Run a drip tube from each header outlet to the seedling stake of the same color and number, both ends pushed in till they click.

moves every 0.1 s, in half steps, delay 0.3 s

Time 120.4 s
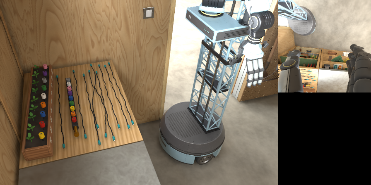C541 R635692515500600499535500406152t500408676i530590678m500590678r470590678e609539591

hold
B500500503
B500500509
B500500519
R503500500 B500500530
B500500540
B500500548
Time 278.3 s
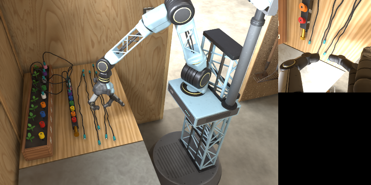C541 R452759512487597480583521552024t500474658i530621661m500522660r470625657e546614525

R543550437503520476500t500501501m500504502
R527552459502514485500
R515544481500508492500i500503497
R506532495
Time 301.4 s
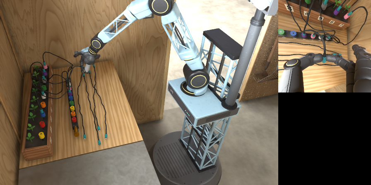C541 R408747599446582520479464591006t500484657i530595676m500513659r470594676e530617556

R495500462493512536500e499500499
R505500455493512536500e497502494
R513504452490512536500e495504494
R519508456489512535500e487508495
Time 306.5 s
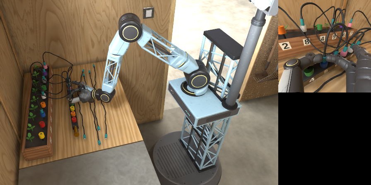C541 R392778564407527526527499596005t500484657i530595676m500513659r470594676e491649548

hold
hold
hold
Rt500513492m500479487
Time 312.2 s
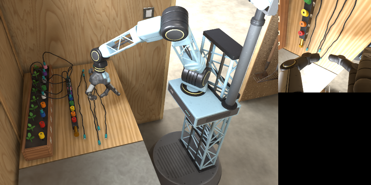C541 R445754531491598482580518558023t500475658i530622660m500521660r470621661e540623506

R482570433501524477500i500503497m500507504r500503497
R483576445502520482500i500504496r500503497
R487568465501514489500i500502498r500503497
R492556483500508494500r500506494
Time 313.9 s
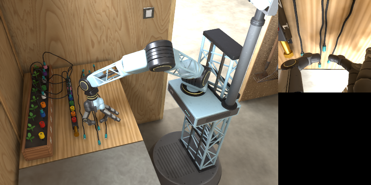C541 R444786508509598485595496532020t500477658i530625657m500521660r470619662e523651481

R515516505
R508512503
R504514502t500500501m500498500
R504514502t500500501m500495500
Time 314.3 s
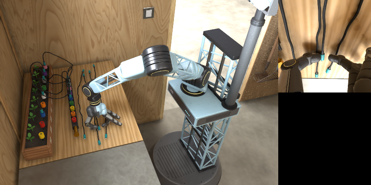C541 R446794509508599486594497533021t500477657i530625657m500521660r470619662e523652480

R504514502m500495500
Rm500495500
Rt500499502m500495500
Rm500495500
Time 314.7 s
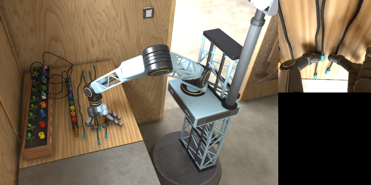C541 R447794509507599486594498533019t500476656i530625657m500518660r470619662e523652480

Rm500495500
Rm500495500
Rm500495500
Rm500495500
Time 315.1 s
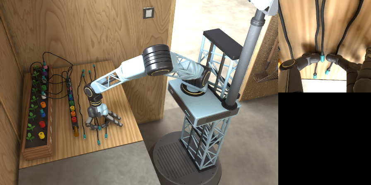C541 R447794509507599486594498533013t500476656i530625657m500512660r470619662e523652480

Rt500500502m500499499
Rt500504501i500498502m500495497r500505496
Ri500496503m500495497r500504497
Ri500495504r500502498
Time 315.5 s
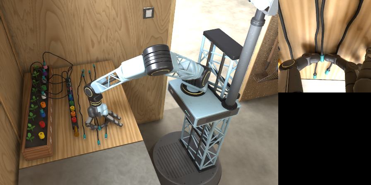C541 R447794509507599486594498533008t500476656i530625657m500507661r470619662e523652480

Rt500504501i500496503m500495497
Rt500505501i500497503m500494497r500499501
Rt500505500i500496503m500493496r500496503
Rt500506500i500496503m500492496r500496503
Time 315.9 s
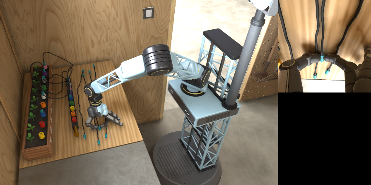C541 R447794509507599486594498533007t500476656i530621660m500507660r470621660e523652480

R504510502
R504502502t500507499i500496503m500491495r500498502
R506490503t500508499m500490494r500498502
R504470502t500509498i500497503m500489494
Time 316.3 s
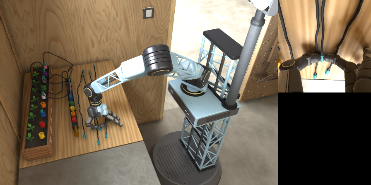C541 R446794509507599486594498533006t500477656i530619662m500506660r470617663e523652480

R507444502500498500500t500509497i500498502m500487493r500501499
R518420505500492500500e546450512
R534404510500488500500t500509496i500499500m500485491r500501499e560438521
R546398512497484500500t500510495i500499500m500485490r500498501e571428533
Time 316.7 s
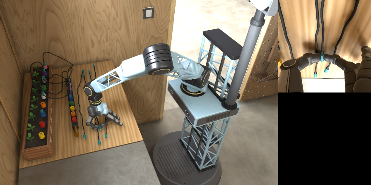C541 R447790510508599486594497533006t500478658i530616664m500507661r470616665e526649481

R553398511496482501500i500498501m500484490r500497502
R555400510496480501500t500511495m500483489r500496503
R554400505496478501500
R548398502496476501500t500512494i500498501m500482488r500497502
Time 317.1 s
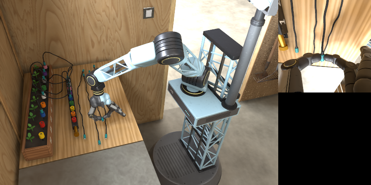C541 R455770512508599486591499541005t500478658i530614665m500507661r470615664e540634488

R541394498494476503500
R531390499494476503500t500512493i500498501m500480486r500498501e573444571
R518390502495476507500e567450574
R499392511499474511500t500513493i500499501m500479485r500498501
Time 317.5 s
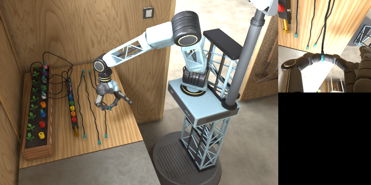C541 R465749512508598484583502555005t500478658i530611667m500507661r470612667e558618503

R481402523502474517500
R453428535506476524500t500514492i500498501m500478484
R430458542510478529500
R416484544513482532500t500515492i500498501m500477483r500499501
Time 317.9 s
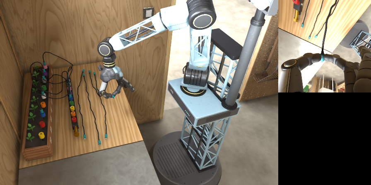C541 R468729513505598482573508567005t500478658i530610668m500507661r470610668e568611515

R407500544515484535500t500515491i500499501m500476482r500498501
R403508542515486535500
R400514542515488535500t500516490i500498501m500475481r500498501
R396518541515488535500
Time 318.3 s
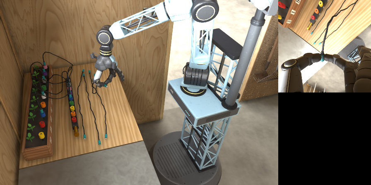C541 R452718523486598489558517580005t500478659i530608669m500507661r470609669e569608521

R398520542517490536500t500517490i500498501m500474480r500499501
R399522544517492536500i500499501m500473479r500499501
R402524547518492535500
R403526551520494533500t500518489i500499501m500472478r500498501
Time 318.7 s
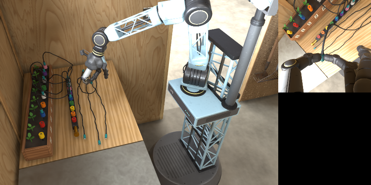C541 R431721531464593497545520587005t500478658i530606670m500507661r470606670e560612516

R407530550521496532500
R419530542520498531500t500519488i500498501m500471476r500498501
R430528536517498528500e449518509
R439524534516500523500t500520487i500498501m500470475r500498501e451514520
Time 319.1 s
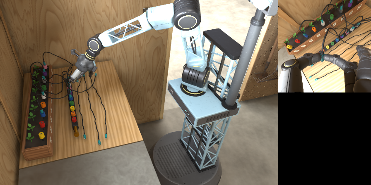C541 R410725541444583506535517592005t500478659i530605671m500507661r470605671e548616515

R446522527515500522500e453510535
R451520523513498520500t500521487i500498501m500469474r500498501
R456518524512500519500t500521486m500468473r500498501
R454516523512500519500e453510546
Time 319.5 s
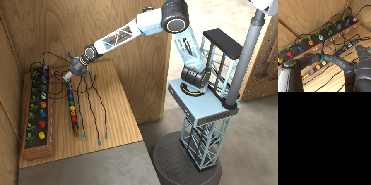C541 R397730548432572514531512594005t500478658i530603672m500507661r470603672e540619516

R445518523513498523500t500522486i500498501m500467472r500498501e446520536
R438520524513496526500
R435522532514496528500t500523485i500498501m500466470r500498501
R430520539514494530500
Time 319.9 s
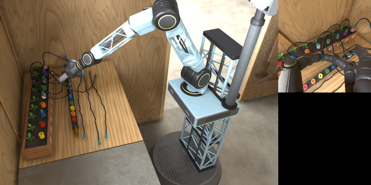C541 R385733554422559520529506595005t500479659i530602673m500507661r470601673e528622526

R427526542514492533500t500523484i500498501m500465469r500498501
R426532546512488537500
R430542542510486534500t500524483i500498501m500464467r500498501e405574544
R438552535506484530500e409580540
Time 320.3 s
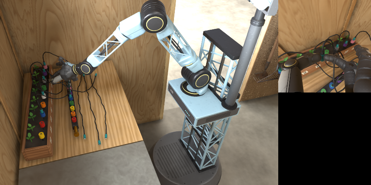C541 R371737560411540522525502597005t500479659i530600674m500507662r470600674e513630534

R452554525502484523500t500527482i500498501m500461465r500498501
R468550518501488516500
R481536512t500528481i500498501m500460463r500498501
R490524504t500529480i500498501m500460462r500498501
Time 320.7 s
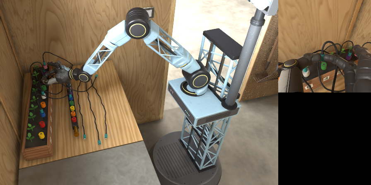C541 R357745567403519514515500599005t500479659i530598674m500507662r470598675e495645542

R494514503
hold
hold
hold
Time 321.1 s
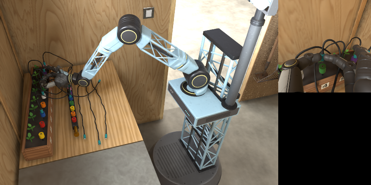C541 R353751569402514511511501599004t500479659i530596675m500507663r470596675e491650544

hold
hold
R503506500500500506500
R504510499499500511500
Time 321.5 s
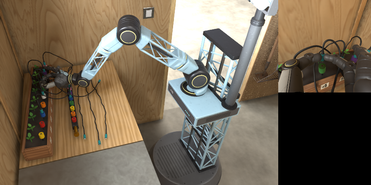C541 R352752569402514511511501599004t500480660i530596676m500507663r470596676e490651544

R504516499501500513500
R507514499499500511500
R506514500500500508500
R503516500
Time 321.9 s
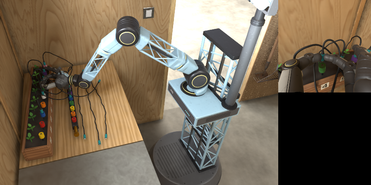C541 R353753569401509510511501599004t500480660i530596676m500507663r470596676e488654544

R500518497
R500516497
R500516497
R499516499
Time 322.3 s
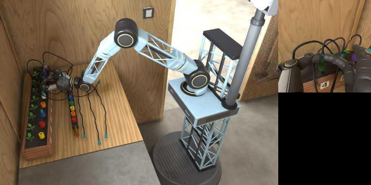C541 R353756569401507510510501600004t500480660i530596676m500507663r470595676e486656545

R500514497
hold
hold
R501502499
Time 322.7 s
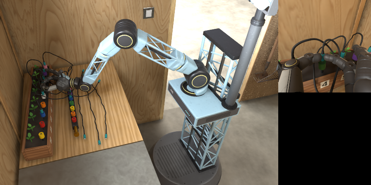C541 R353757569401507509509501600004t500480660i530596676m500507663r470595676e485657545

R500492497
R502488496
R503490497
R501498499
R500504500
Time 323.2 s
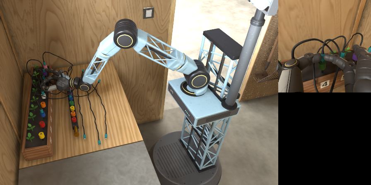C541 R353756569401507509509501600004t500480660i530596676m500507663r470595676e486656545

R501510499
R501514499e491514490
R500516500
R499516499
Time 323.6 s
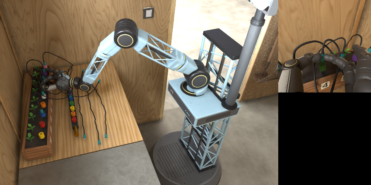C541 R353755569401506510510501600004t500480660i530596676m500507663r470595676e486656545

hold
hold
R501502499
R501492499
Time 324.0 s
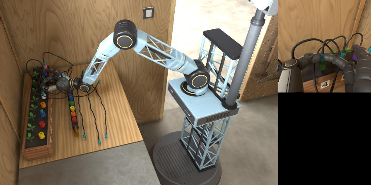C541 R353757569401507509510501600004t500480660i530596676m500507663r470595676e485657544

R501488499
R503490497
R501498499
R501504499
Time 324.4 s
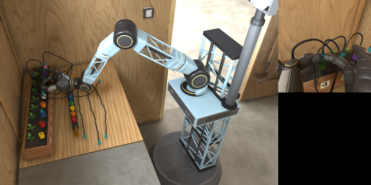C541 R353756569401507510510501600004t500480660i530596676m500507663r470595676e486656544

R500510500
R500512500
R500516500
R499516499
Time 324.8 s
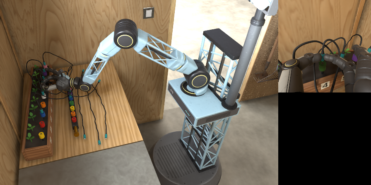C541 R353755569401506510510501599004t500480660i530596676m500507663r470595676e486656544

hold
R501512499
hold
hold
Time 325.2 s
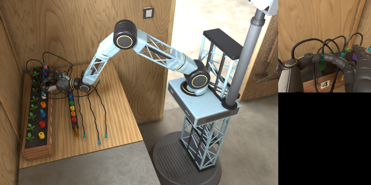C541 R353757569401506510510501600003t500480660i530596676m500507663r470595676e485657544

hold
hold
R501516499
R501524499
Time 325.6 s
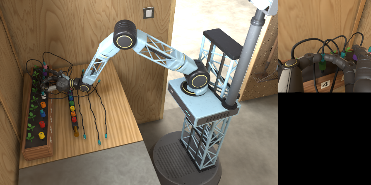C541 R353757569401507510510501600003t500480660i530596676m500507663r470595676e485657544

R503532500
R503538500
R503538500
R503528500
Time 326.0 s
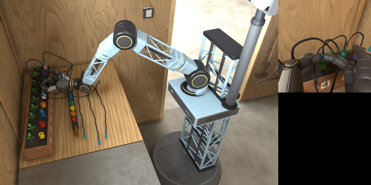C541 R353758569401506509510501600003t500481659i530596676m500507663r470595676e484658545

R503518500
R503506500
R503500500
R503496500
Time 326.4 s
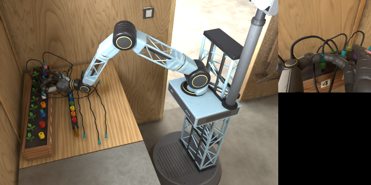C541 R353759569401507509509501600003t500480659i530596676m500507663r470595676e484658545

R503494500
hold
hold
Rt500516491m500476483
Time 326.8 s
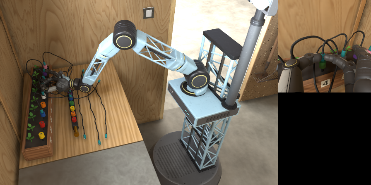C541 R353759569401508509510501600003t500480659i530596676m500507663r470595676e485658545

Rt500499500m500499500
Rm500500501
R501496499m500501500
Rt500499500
Rm500501499
Rt500495499i500502499m500505499r500502499
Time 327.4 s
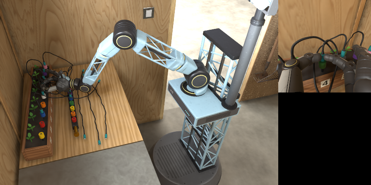C541 R353758569401507510510501600006t500479660i530596676m500508664r470595676e485657545

Rt500493499i500514492m500512498r500515492
Rt500492498i500520488m500514497r500520489
Rt500494499i500520488m500511498r500519488
Rt500497499i500515489r500514490
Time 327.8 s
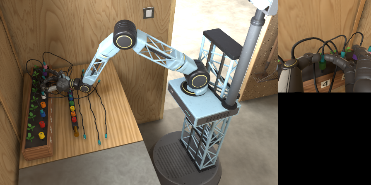C541 R353757569401506510510501600011t500477659i530597675m500511663r470597675e485658545

Rt500501500i500509493m500502500r500509492
R507504499t500499500i500504496m500502500r500506495
R520504498t500496501i500503497m500505500r500504497e503500489
R534492496499502499500t500492501i500505496m500508500e518478487
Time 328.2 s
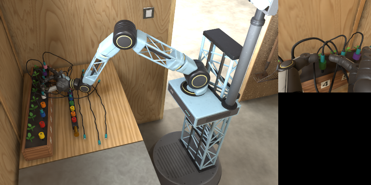C541 R353757569401506510510501599030t500470657i530620661m500524660r470620661e485658545

R546472494498502489500t500490506i500503497m500510501
R550448492497500479500t500489511m500511506r500501499e568416489
R546432494497500470500t500488515i500505496m500511512e588404474
R541424495497500464500t500489512i500505496m500511514e596404477
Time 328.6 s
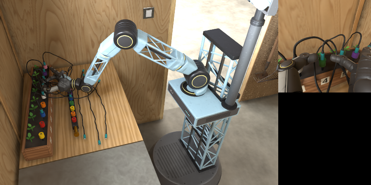C541 R356757569401508510510502599037t500467658i530620661m500528660r470624658e487655544

R538422495496500460500t500494508e600406500
R539432505502500460500i500503497
R539452510510498464500t500502499
R538478514518494467500
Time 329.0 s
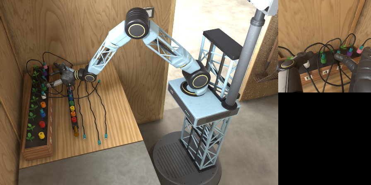C541 R366745567404526509510502599067t500453673i530622660m500543672r470623659e503637540

R532500520524492470500t500502498
R530514527527490473500
R530522527527488473500
R531522531525488471500
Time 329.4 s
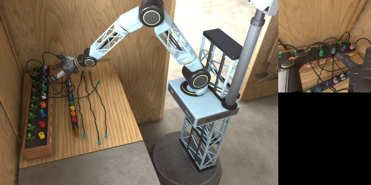C541 R374735569414549511508493599071t500451675i530624657m500546676r470623659e519624543

R534522534525486471500
R537522534523486471500
R542522537523486471500
R546520542521484473500
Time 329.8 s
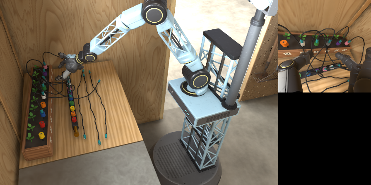C541 R382740576425564515495471596070t500452675i530625657m500546676r470623659e522622546

R552520542520482471500
R555516545518480473500t500503495m500497495
R556514544517478471500t500507490m500493490
R559512544517478471500t500509486m500491486
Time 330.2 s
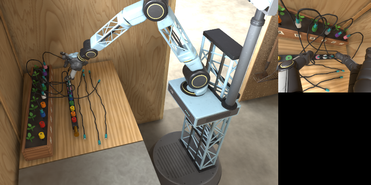C541 R391745584437575519477458588070t500452675i530625657m500546676r470623659e524620554

R560510545515478472500t500510488m500490489e523490555
R563510545514476474500t500508492m500491494e524492553
R566510548513476472500t500505496m500490498e525492548
R570510550513476472500t500503499m500494499e525494542
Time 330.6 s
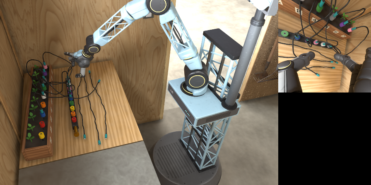C541 R404748594450584521455454577052t500461664i530625657m500536664r470623659e529618565

R573510553511474474500t500503500m500494499e527492538
R574512554510474472500t500505502m500494500e524494535
R571516554510474472500t500507501e518498535
R561520550507474472500t500505501m500497500
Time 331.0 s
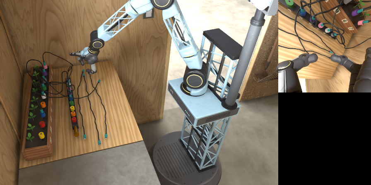C541 R418750604463590522434457562035t500468657i530625657m500526660r470623659e534616574

R546526545505474473500t500504500
R527536535505472473500t500500499
R506546524504472472500t500502498i500498502m500494497r500500499
R493556520503472473500t500501500i500500501m500500499r500502498
